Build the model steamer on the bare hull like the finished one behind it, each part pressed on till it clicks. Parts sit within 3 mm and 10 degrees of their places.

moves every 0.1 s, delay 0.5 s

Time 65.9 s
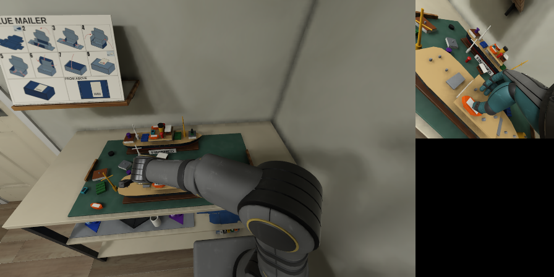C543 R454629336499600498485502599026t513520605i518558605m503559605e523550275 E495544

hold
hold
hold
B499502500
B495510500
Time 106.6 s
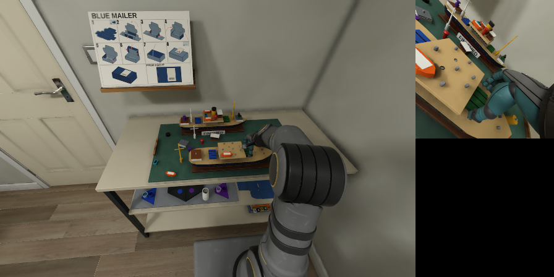C544 R548636379498600501493499600059t513503604i518575605m504575605e538551287 E495544

R500511503
R500513501
R501516500t500501500
R500519500
R500519500t499503501
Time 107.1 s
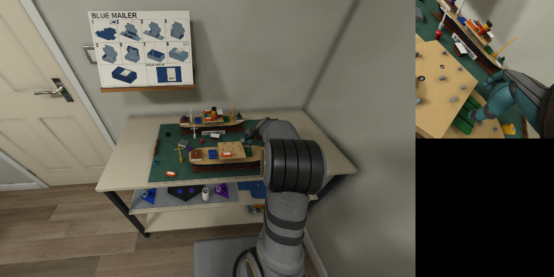C543 R546636386499600500492500600059t513503604i518575605m504575605e534554292 E495544

hold
hold
Rt498504501
hold
hold
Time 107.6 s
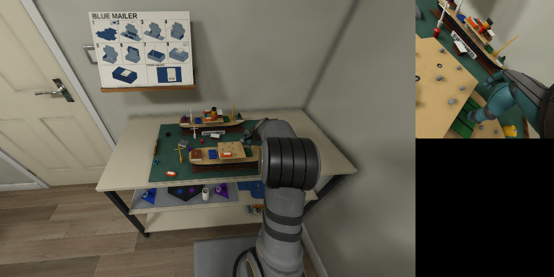C543 R549637389500600500494500600061t514502604i518575605m504575605e535554296 E495544

R499508500502499501500t498508501i500495500m500494501
R499498500501500501500t499512500i500490500m500490500
R498487500t499514500i500493500m500496500
R493476499t501532495i500483498m500492498
R478467493503502500500t504546484i499473492m500486496
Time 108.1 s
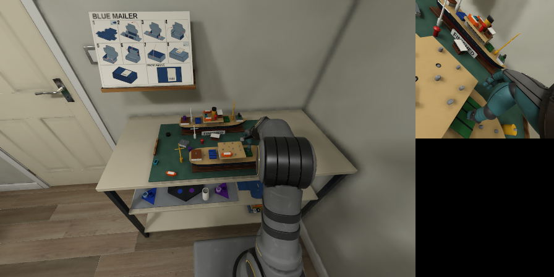C543 R549638389500600497494503600061t514502604i518575605m504575605e535555297 E495544

R460466486502503500500t504539482i499472491m500482496
R441473480501505500500t498481504i501511502m500503502
R429481477501506500500i501516504
R422488474500506500500
R420491473500506500500
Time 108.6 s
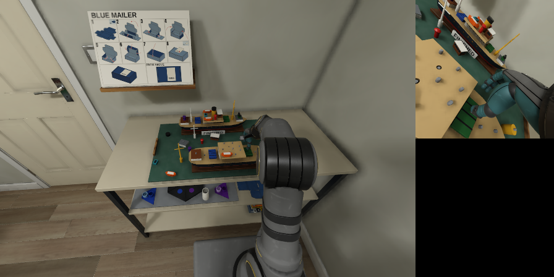C543 R546636386499600497493503600035t513518604i518564605m504567605e533555293 E495544

R419493473500507500500
R419494473501507500500
R418493473501507500500
R418493473501507500500
R418493473501507500500e471505494
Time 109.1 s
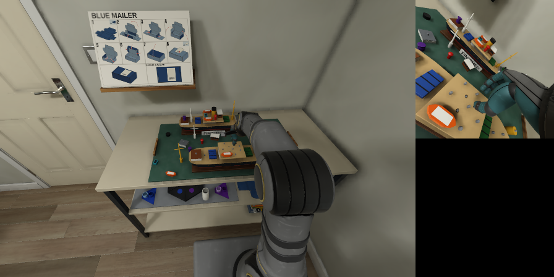C543 R525626379500600498499502600032t513519604i517563605m504563605e529550281 E495544

R418495473501507500500
R419500473501506501500
R422509473501506501500
R434529477501505501500
R449549482500504500500
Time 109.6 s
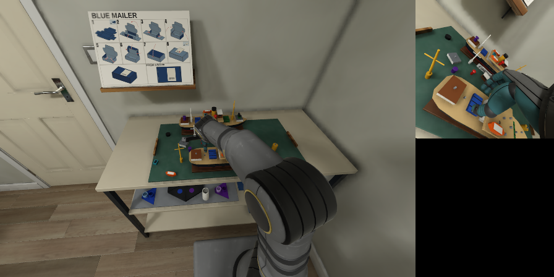C543 R494623369500600499507501600037t512514604i517564605m504564605e524550275 E495544

R469562489
R485563495
R495553499
R500539500500500501500
R501524500
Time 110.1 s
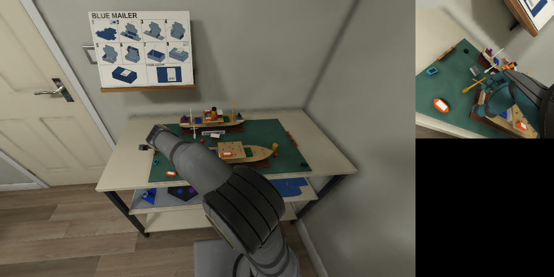C544 R465624360500600500517500599037t512514604i517564605m504564605e511553276 E495544

hold
hold
hold
hold
hold
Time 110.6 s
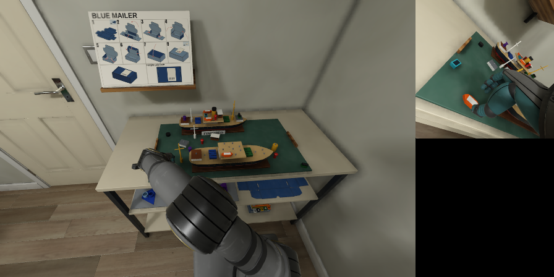C544 R457646357500600500519500598037t512514604i517564605m504564605e498561277 E495544

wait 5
R502499501
hold
hold
R502504500t500505500i500495500m500495500
R502510500
R503514500t500505500i500495500m500495500
R502516500t500504500i500495500m500495500
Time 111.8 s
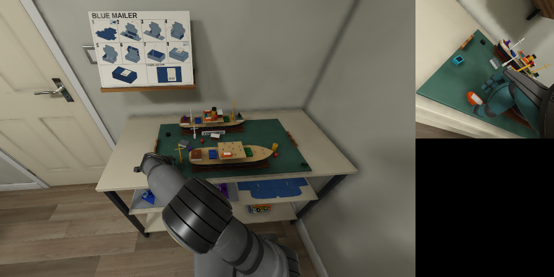C544 R457649357500600500519500598037t512514604i517564605m504564605e497562277 E495544

Ri500495500m500495500
R501507501t500503500i500495500m500495500
Rt500503500i500495500m500495500
Rt500503500i500495500m500495500
Rt500504500i500495500m500495500
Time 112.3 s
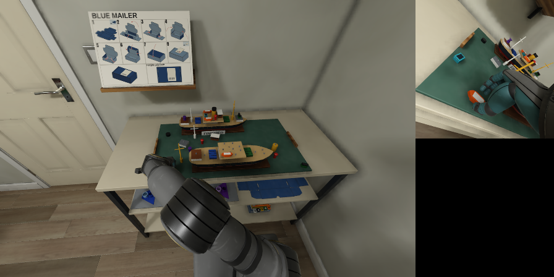C544 R457651357500600500519500598027t513519604i517559605m504559605e496563278 E495544

Rt500499500m500494500
R501499500t500503499i500498499m500499499
Rt501508498i500496498m500499498
Rt501513497i500495498m500499498
Rt501511497i500494498
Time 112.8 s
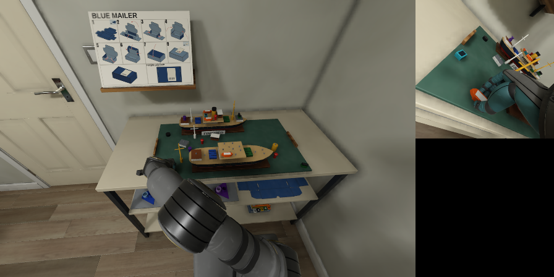C544 R458654358500600500519500598016t513523604i517552606m504551606e495564278 E495544

Ri500493498m500496499
hold
hold
R502488500
R504476501
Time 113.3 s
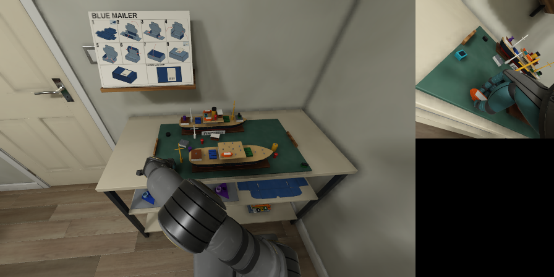C544 R458654357500600500519500598014t513524604i518550605m504551605e495564278 E495544

R516460502500499500500
R530451503500497500500
R550452505500495500500
R567459507499493500500
R579468511499492500500
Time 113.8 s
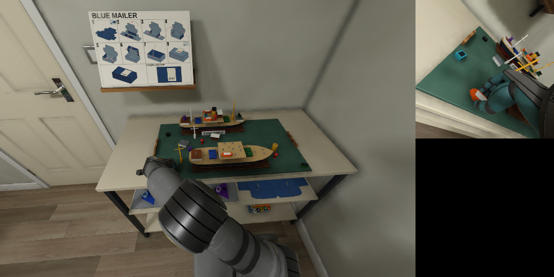C544 R458652357500600500519500598014t513524604i518550605m504550605e495564278 E495544

R584474516499491500500
R582477525499491500500
R579479534499490500500
R574479545499491500500
R569480552499491500500
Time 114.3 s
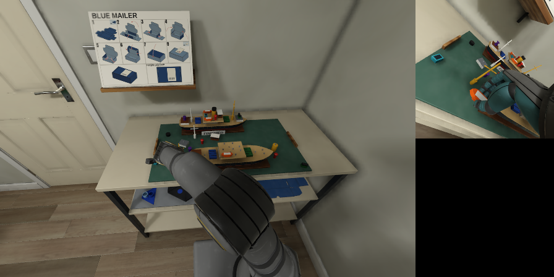C544 R473636359499600500514500599014t513524604i518550605m504550605e510554276 E495544

R562485554500491500500
R553493550500492500500
R538503537501494500500
R525511524
R513511512500498500500
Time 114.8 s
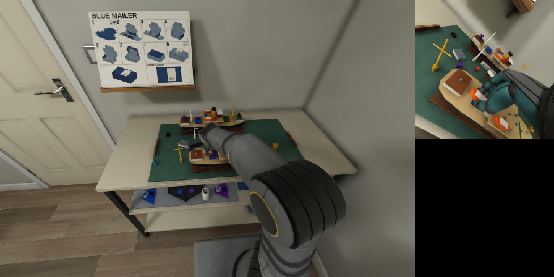C544 R503627370499600498502502600014t513524604i518550605m504550605e528548276 E495544

R506507505500499500500
R502503502
hold
hold
hold
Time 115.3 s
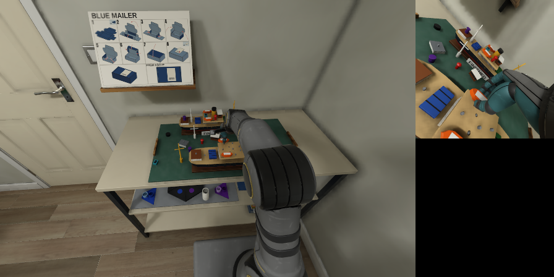C544 R520626386499600498493502600014t513524604i518550605m504550605e527551287 E495544

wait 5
R501502500500499501500
R501505500
R501507500500498501500
R500507500
R500507500
R500506500
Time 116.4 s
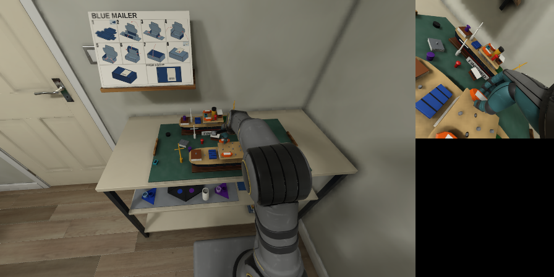C544 R520628386499600498493502600014t513524604i518550605m504550605e527552288 E495544

R500505500
hold
hold
hold
Rt500505499i500497499m500498499
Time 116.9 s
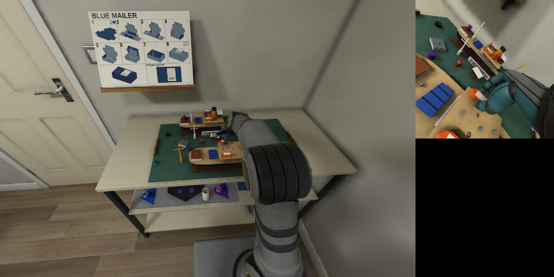C544 R520630386498600498491502600014t513524604i518550605m504550605e527552289 E495544

Rt500499500i500499500m500500501
Ri500501500m500501500
Rt500499500i500502500m500502500
Rt500498500i500502500m500503500
Rt500497500i500503500m500503500
Rt500496500i500504500m500504500
Rt500498500i500506500m500505500
Rt500501501
hold
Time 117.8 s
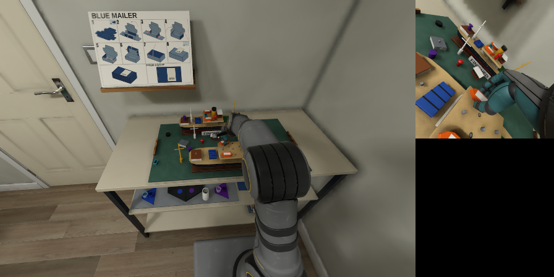C544 R520631386498600498491502600017t513522604i518552606m504552606e527552290 E495544

Rt500501500
hold
hold
hold
hold
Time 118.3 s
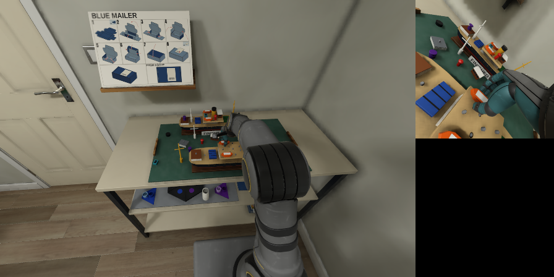C544 R520631386498600498491502600026t513519604i518558606m504558606e527552290 E495544

R501494500
R501488500
R501485500
R501487501
R500492506501500499500
R500496511502500499500
R499499513502500498500
R499501512
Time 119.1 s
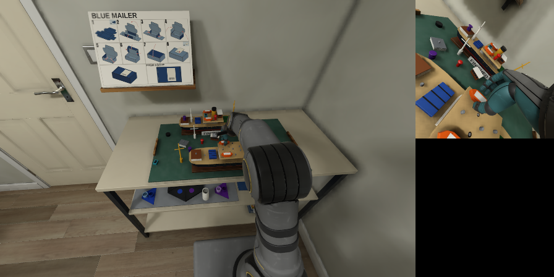C544 R520629386498600498491502600026t513520604i518559606m504558606e527552289 E495544

R500503508
R500506504
R501509502
R501511501
R501513500
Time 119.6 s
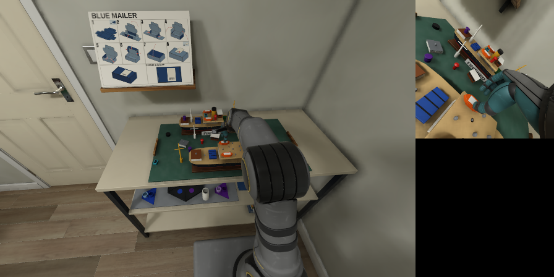C544 R520627389499600499491501600026t513520604i518559606m504558606e527552290 E495544

R501515500
R500516500500500500500
Rt499500501
hold
hold
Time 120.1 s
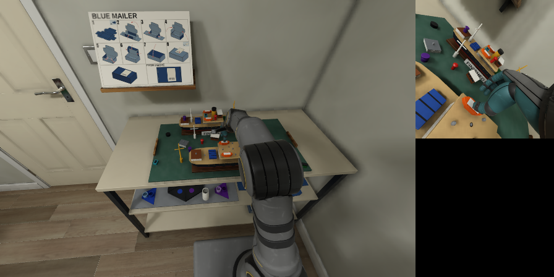C544 R520628391500600500491500600026t513520604i518559606m504558606e526554292 E495544

hold
R500506500t499493502i500506500m500506500
R500498500t499492502
R495490500500498500500t499490501
R488484500501494500500t499490501
R471482502501487501500t500493500
R453488504501480500500t501500500e493503505
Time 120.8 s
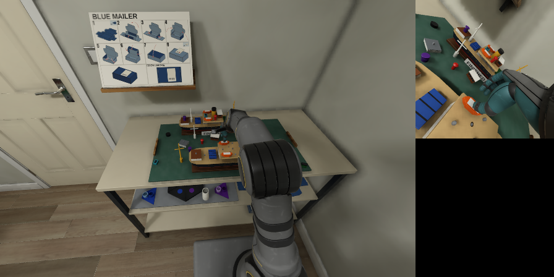C543 R520628391500600500491500600026t513520604i518559606m504558606e526554293 E495544

R438497506500474500500t501503499
R428504506500470500500
R423508505500468500500
R422510503500467501500
R422511498500467501500
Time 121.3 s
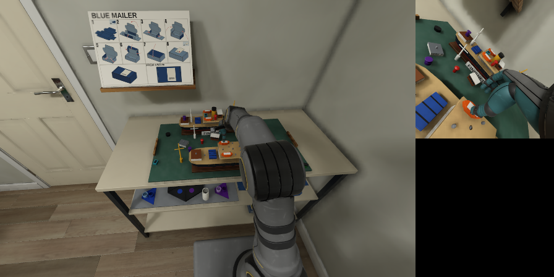C543 R515625389500600500485500599041t512511605i518565606m504564606e525554289 E495544

R423511491500466501500
R424511483501466501500
R426511476501466501500
R427512470500467501500
R429513467500467501500
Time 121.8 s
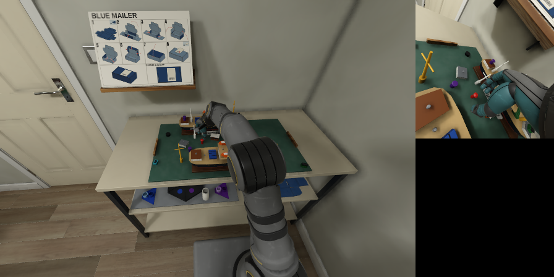C544 R491626393501600499450501587038t513514604i518565606m504564606e522558298 E495544

R432519466500468501500
R437526467500470501500
R450536473500476500500e477528511
R465542481500483500500
R481539489
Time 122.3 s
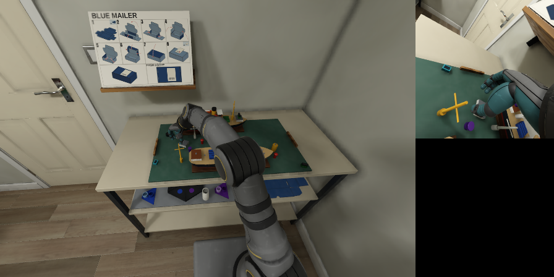C544 R461630387500600500417500556038t513514604i518565606m504564606e516565305 E495544

R491532495
R497520498500498501500
hold
hold
hold
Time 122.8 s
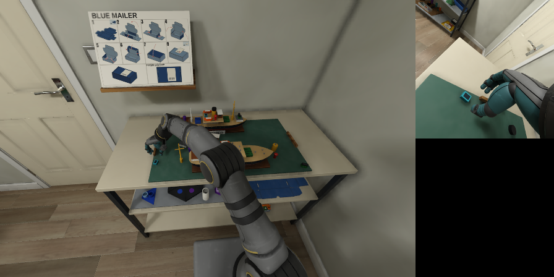C544 R438641375500600500403500523038t513514604i518565606m504564606e508575310 E495544

hold
hold
hold
hold
hold
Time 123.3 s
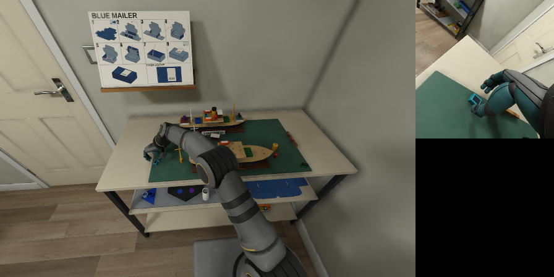C544 R436649374500600500402500518038t513514604i518565606m504564606e507579312 E495544

R502504500500501500500t500505500i500494500m500494500
R503508500
R503512500i500494500m500494500
R502513500500501500500t500504500i500494500m500494500
R501510500t500504500i500494500m500494500
Rt500504500i500494500m500494499
Rt500505500i500494500m500494499
Rt500505500i500494500m500494500
Rt499500500i500493500m500495500
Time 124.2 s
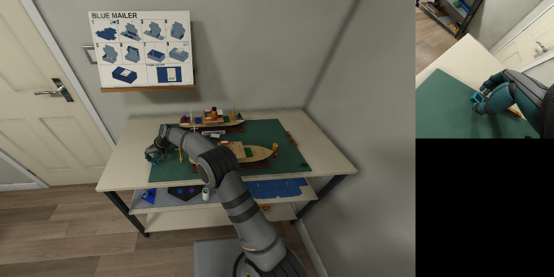C544 R436652374500600500402500519027t513518604i518558606m504558606e507579312 E495544

Rt500503499i499497499m500500499
Rt500509497i499495497m500499498
Rt501514496i499495497m500499498
hold
Ri500492498m500496499
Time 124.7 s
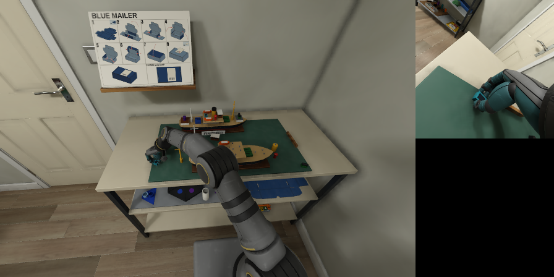C544 R436654374500600500402500520015t513523605i518551606m504550606e507580312 E495544

Rt501510498
hold
hold
hold
R501489501
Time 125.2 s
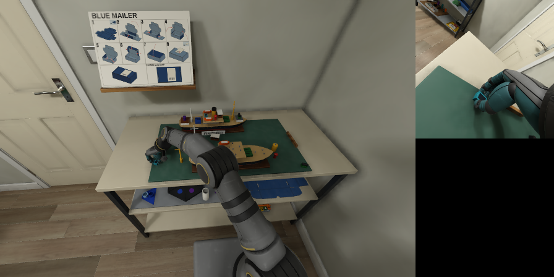C544 R436654374500600500402500520014t513524604i518550605m504551605e507580313 E495544

R502477501
R506460502
R513448504500499500500t502512497i499493497
R529444509500497500500
R545448515499496500500
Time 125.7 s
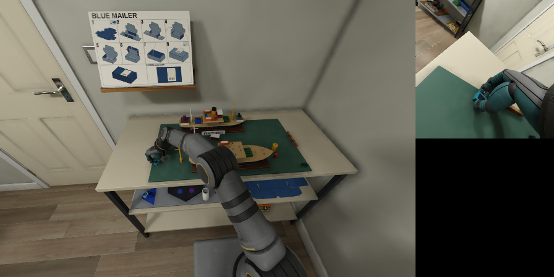C544 R436654374500600500402500520014t512523604i518549606m503550605e507580313 E495544

R560460520499494500500
R569472523500493500500
R574482522500492500500
R578487519500492500500
R579488513500492500500
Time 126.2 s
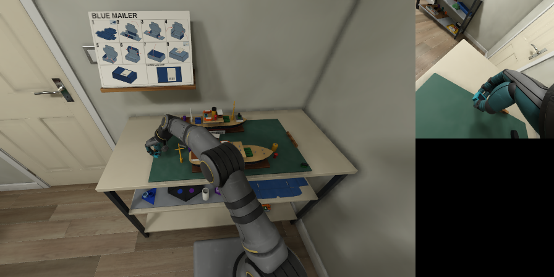C544 R441638375500600500402500518014t513523605i518549605m503550605e509575310 E495544

R580488506500492500500e530489498
R580489497499492500500
R580489490499492500500
R580490485499492500500
R578491481500493500500
